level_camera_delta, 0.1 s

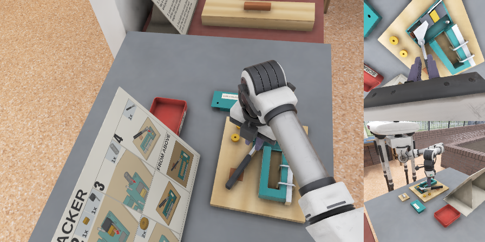R 89 664 370, -1 100 1, 78 1 -62, 15. Base. Camera 741, -11 83 55, 99 13 0

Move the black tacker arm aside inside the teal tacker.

R500502501500500500500 B500500500
